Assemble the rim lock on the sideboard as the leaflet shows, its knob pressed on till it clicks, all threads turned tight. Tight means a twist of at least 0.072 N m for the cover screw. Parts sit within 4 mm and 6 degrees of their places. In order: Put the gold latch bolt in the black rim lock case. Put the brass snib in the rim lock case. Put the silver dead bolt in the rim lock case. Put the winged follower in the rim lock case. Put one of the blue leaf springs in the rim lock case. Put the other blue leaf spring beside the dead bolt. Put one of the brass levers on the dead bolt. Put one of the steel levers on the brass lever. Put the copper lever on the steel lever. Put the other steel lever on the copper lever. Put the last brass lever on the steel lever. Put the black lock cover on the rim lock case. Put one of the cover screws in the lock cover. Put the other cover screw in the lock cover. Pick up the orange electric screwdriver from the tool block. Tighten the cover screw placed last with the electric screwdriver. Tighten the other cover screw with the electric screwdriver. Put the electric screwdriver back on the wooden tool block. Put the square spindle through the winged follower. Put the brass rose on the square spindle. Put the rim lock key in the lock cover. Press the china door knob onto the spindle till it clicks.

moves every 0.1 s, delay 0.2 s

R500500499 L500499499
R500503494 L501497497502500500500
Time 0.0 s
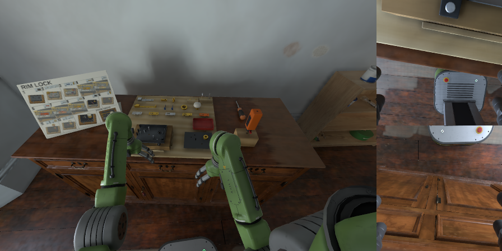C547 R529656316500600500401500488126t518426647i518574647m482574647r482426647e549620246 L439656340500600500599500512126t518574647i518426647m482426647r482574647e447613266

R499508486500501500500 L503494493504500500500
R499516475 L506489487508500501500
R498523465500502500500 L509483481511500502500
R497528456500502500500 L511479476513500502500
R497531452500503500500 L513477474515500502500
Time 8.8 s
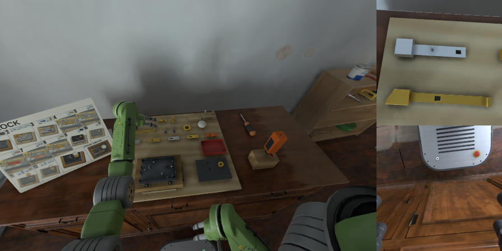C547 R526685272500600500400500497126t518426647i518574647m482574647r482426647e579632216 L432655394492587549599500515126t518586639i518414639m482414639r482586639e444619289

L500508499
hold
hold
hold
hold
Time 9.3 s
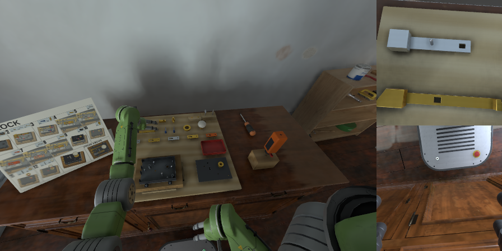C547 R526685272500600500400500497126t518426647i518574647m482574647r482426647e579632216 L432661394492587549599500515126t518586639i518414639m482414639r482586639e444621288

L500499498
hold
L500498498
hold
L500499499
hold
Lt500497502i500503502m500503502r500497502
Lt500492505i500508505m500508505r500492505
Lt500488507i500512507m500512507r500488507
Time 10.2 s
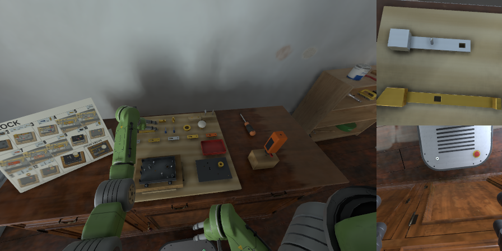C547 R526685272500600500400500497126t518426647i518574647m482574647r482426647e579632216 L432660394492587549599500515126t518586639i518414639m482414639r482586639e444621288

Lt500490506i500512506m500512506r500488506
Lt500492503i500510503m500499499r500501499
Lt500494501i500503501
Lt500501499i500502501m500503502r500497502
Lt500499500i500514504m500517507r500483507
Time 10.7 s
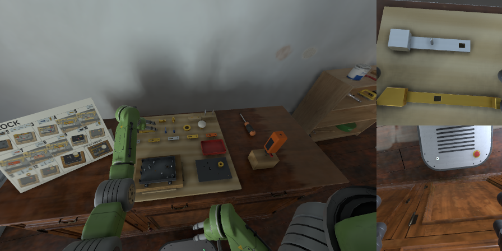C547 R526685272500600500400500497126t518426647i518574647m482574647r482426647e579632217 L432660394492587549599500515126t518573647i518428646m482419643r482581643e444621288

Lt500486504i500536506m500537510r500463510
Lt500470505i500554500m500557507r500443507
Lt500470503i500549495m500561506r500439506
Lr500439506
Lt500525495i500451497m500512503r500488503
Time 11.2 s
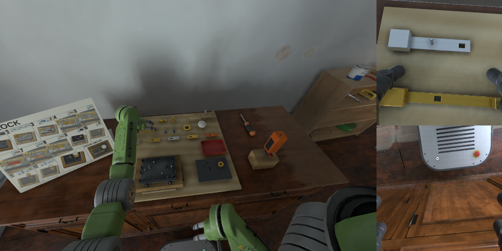C547 R526685272500600500400500497126t518426647i518574647m482574647r482426647e579632217 L432660394492587549599500515078t518556650i518462652m482421643r482580643e444621288

Lm500513504r500486504
Lm500516505r500483505
Lt500507498m500518506r500481506
Lm500521506r500478506
Lm500523507r500476507
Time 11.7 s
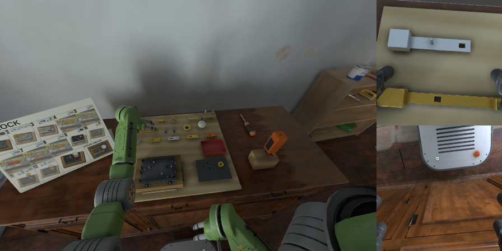C547 R526685272500600500400500497126t518426647i518574647m482574647r482426647e579632216 L432660394492587549599500515116t518568647i518436648m482420642r482580642e444621288

Lm500525507r500474507
Lm500527507r500472508
Lm500529508r500470508
Lt500504500i500493499m500523509r500476509
L500496499t500512496i500488496m500519507r500480508
L500492499m500519507
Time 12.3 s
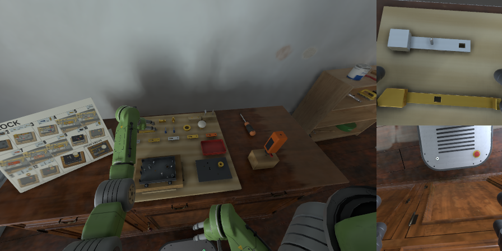C547 R526685272500600500400500497126t518426647i518574647m482574647r482426647e579632216 L432660394492587549599500515123t518570646i518430647m482421642r482580642e444621288

L500483499t500506497m500518506r500480507
L501474498
L506471487501500500500r500481507e502500493
L513473473502501500500e506508479
L519478460503501500500m500517506e509514467
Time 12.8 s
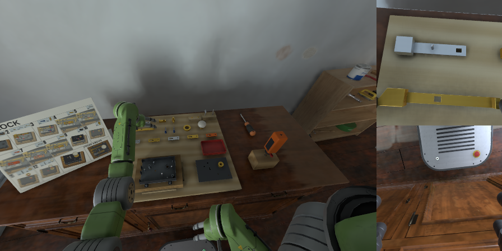C547 R526685272500600500400500497126t518426647i518574647m482574647r482426647e579632216 L432653393492587549599500515126t518581642i518419643m482420643r482580643e445619288

L523482454504501500500e510516461
L524488450503501500500r500481506
L525489450503501501500
L524490451503501501500m500516506r500482506
L524491451503501500500
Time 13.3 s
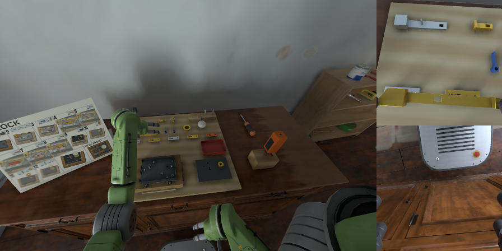C547 R526685272500600500400500497126t518426647i518574647m482574647r482426647e579632217 L442643372493583555599499514126t518581642i518419643m482420643r482580643e448626272

L524493450503501500500
L525496449503501500500m500516506
L523499452503501500500
Re500499500 L521501457503501500500r500483506e495507458
L516505468502500500500
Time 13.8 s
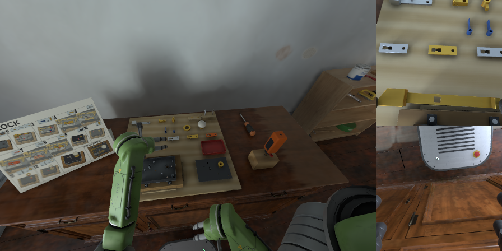C547 R526685272500600500400500497126t518426647i518574647m482574647r482426647e579632217 L455640347493579561599499512126t518581642i518419643m482420643r482580643e451631247

L511507479501500500500m500515506r500484505
L505506490
L502503496
Lm500503501r500496501
Lm500490496r500511496
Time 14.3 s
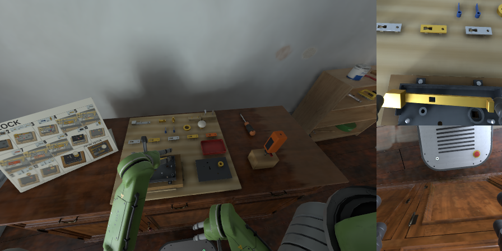C547 R526685272500600500400500497126t518426647i518574647m482574647r482426647e579631217 L461641336493576564599499512126t518581642i518419643m482425645r482573645e448633232

Lm500487495r500514495
Lm500491496r500511496
L499501500
Lm500498499
hold
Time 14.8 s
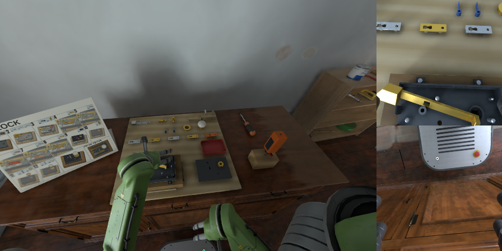C547 R526685272500600500400500497126t518426647i518574647m482574647r482426647e579631217 L461642335493577564599499512126t518581642i518419643m482420643r482579643e448633232

L500500500
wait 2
L499500499503502500500t500504497i500496497m500496497r500505497
L498499497506505501500t500506496i500494496m500494496r500507496
L497499495509508501500
L496499493512510502500r500503498
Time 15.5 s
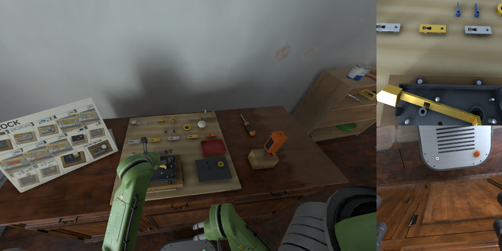C547 R526685272500600500400500497126t518426647i518574647m482574647r482426647e579631217 L461642335494575566600499510126t518583641i518417641m482417641r482583641e448633231

L495499492514511502500
L495499492515512502500
L495501494514510502500
L496505495511508502500
L497510498506505501500
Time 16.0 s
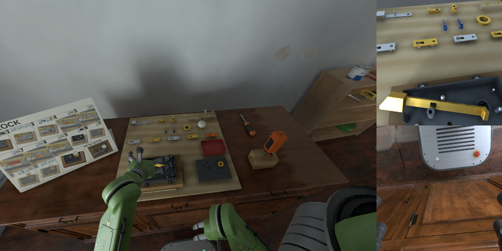C547 R526685272500600500400500497126t518426647i518574647m482574647r482426647e579631217 L459641333506559581600502491126t518587638i518413639m482413639r482587639e446636215

L498515500
L499515501501500500500
L499513500
L499507500
hold
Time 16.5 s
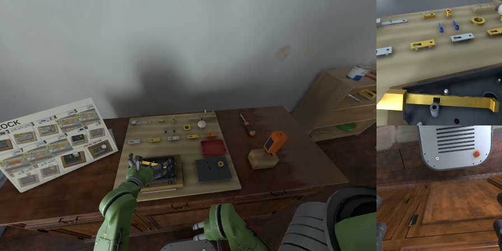C547 R526685272500600500400500497126t518426647i518574647m482574647r482426647e579631217 L458647332510553585599505486126t518587638i518413639m482413639r482587639e448636206

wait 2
Lt500494504i500506504m500507504r500494504
Lt500489507i500512507m500512507r500488507
Lt500488507i500513507m500512507r500488507
Lt500491504i500512504m500499499r500495502
L500501501t500493502i500504502r500501499
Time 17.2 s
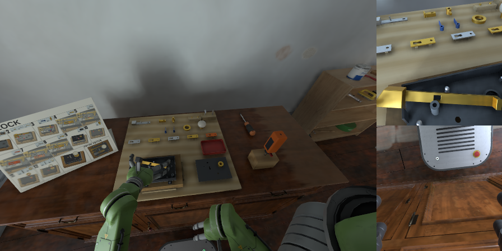C547 R526685272500600500400500497126t518426647i518574647m482574647r482426647e579631217 L458648332509552585599505486126t518581642i518418642m482418642r482582642e448636205

Li500504501m500499499r500501499
Lt500501500i500513504m500515507r500487506
Lt500489503i500534505m500535510r500466509
Lt500472505i500553500m500555508r500445508
Lt500468503i500552493m500560503r500441503
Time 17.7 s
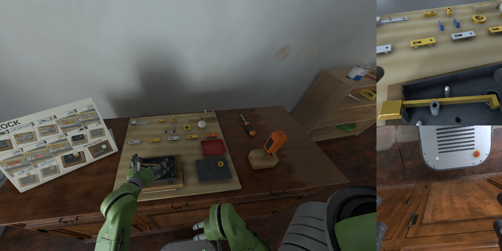C547 R526685272500600500400500497126t518426647i518574647m482574647r482426647e579631217 L458648332509552585599505486123t518571647i518432648m482420643r482579643e448636205

Lt500480501i500529492m500550500r500448500
Lt500522495i500454498m500475494r500529494
Lt500530496i500442502m500464492r500554493
Lm500460490r500546493
Lt500508498i500482496m500474490r500515496
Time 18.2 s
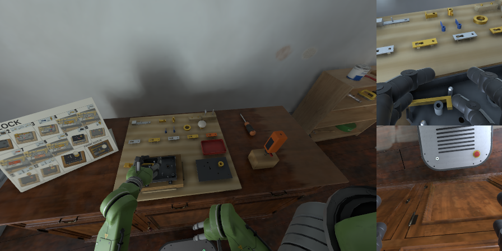C547 R526685272500600500400500497126t518426647i518574647m482574647r482426647e579631217 L458647332509552585599506486052t518546651i518478648m482458651r482531651e448636205

Lt500503499m500498499
Lm500508503r500497501
Lt500500499m500511505r500497501
Lt500499500m500507503
hold
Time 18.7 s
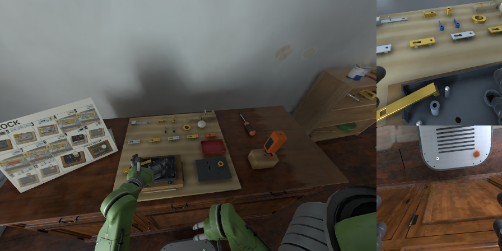C547 R526685272500600500400500497126t518426647i518574647m482574647r482426647e579631217 L458648332509553585599505486123t518570647i518431647m482421642r482573645e448636205

hold
L500491500t500495500i500506500m500507500r500493500
L500483501t500489500i500511500m500512500r500488500
L499478504497502500500t500490500i500512500m500512500r500487500
L498479509495505501500t500492500i500511500m500512500r500487500
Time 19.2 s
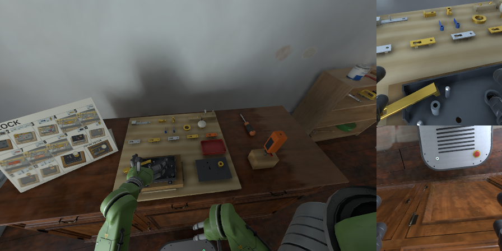C547 R526685272500600500400500497126t518426647i518574647m482574647r482426647e579631217 L458647332509552585599505486119t518568647i518433647m482432646r482568646e448636205

L497485517491509502500t500495500i500512500m500513500r500487500
L497493523488512502500t500495500i500512500m500513500r500487500
L496497526486513502500t500494500i500512500m500512500r500487500
L495498526486513503500t500492500i500512500m500512500r500487500
L495498524487513503500t500491500i500512500m500512500r500488500
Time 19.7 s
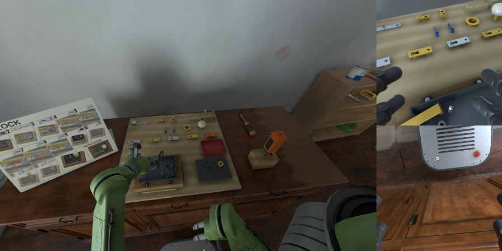C547 R526685272500600500400500497126t518426647i518574647m482574647r482426647e579631217 L457639337516560578597505477089t518555647i518450647m482451646r482549646e451636223

L496498521488512502500t500491500i500512500m500512500r500488500
L497498515491509501500t500491500i500512500m500512500r500488500
L498498510494506501500t500489500i500510500m500506500r500495500
Lt500488500i500505500m500505500r500495500
L500499501t500488500i500503500m500504500
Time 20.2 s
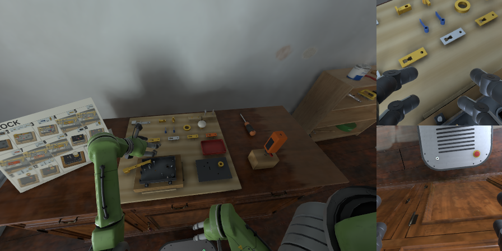C547 R526685272500600500400500497126t518426647i518574647m482574647r482426647e579631217 L456639349529577557589500454055t518541647i518470647m482470647r482529646e448630248

Lt500498499i500505499m500505499r500495499
Lt500493498i500515496m500515496r500486496
Lt500496500i500501500m500500501r500500501 B499500500
Lt500492499i500507498m500507498r500493498 B491500500
Lt500499501i500493502m500493502r500507502 B476500500
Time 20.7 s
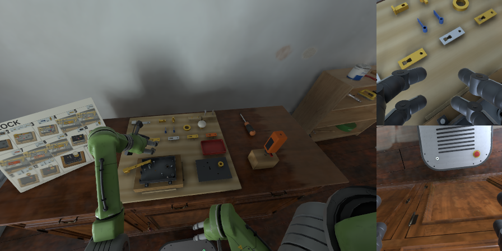C547 R526685272500600500400500497126t518426647i518574647m482574647r482426647e579631217 L456638350530579554588500452031t518528646i518481645m482480645r482520645e447629252

Lm500495501r500505501 B461500500
B453500500
B452500500
B459501500
B473501500
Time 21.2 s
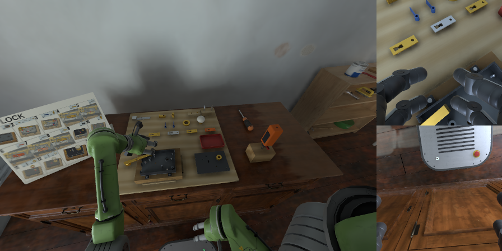C547 R526685270500600500400500497126t518426647i518574647m482574647r482426647e580631214 L456639348530579554588500452030t518523647i518478647m482478646r482522646e448629248

hold
hold
hold
hold
hold
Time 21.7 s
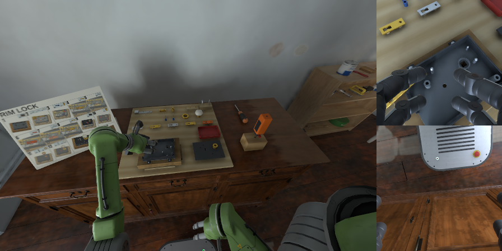C547 R526685273500600500400500497126t518426647i518574647m482574647r482426647e578632219 L455638352530578554588500452030t518523647i518477647m482477646r482523646e447629254

hold
hold
hold
hold
hold
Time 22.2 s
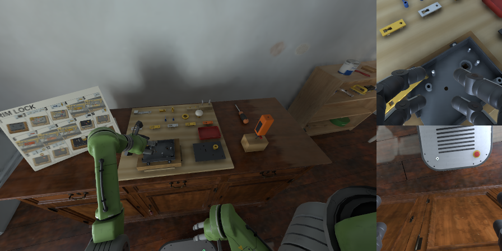C547 R526685272500600500400500497126t518426647i518574647m482574647r482426647e579631218 L456638350530578554588500452030t518523647i518477647m482477646r482523646e447629252

L497500501500503500500
L493500500500506501500
L488500501499510501500
L484500502498513502500
L481501503498516502500
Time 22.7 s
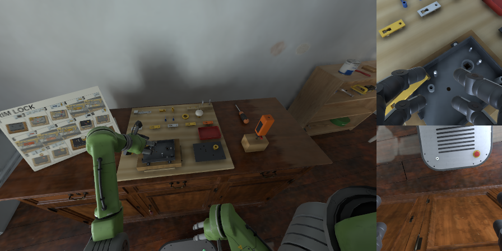C547 R526685272500600500400500497126t518426647i518574647m482574647r482426647e579631216 L454639350532579553586500449030t518523647i518477647m482477646r482523646e447629252

L480502504498517502500
L479501505498518503500
L479501504498518503500
L480501504498518503500
L480501503499518502500
